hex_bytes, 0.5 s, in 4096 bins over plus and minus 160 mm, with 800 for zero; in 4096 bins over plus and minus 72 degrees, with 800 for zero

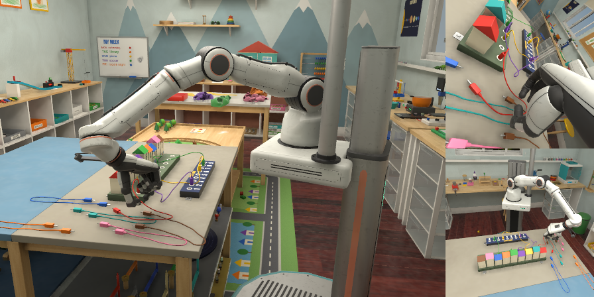R -253 526 1146, 22 97 -6, 48 -5 88, 8, tips 25 46 153, 25 88 156, 9 62 104, -14 57 93, -30 56 84. Base. Camera 1338, 0 28 96, 100 -2 0

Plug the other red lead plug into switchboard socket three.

BC46A776B832AC9989F167FB7F880E7FD8078158077FC8107FF7FE81B7FA80580F800800800
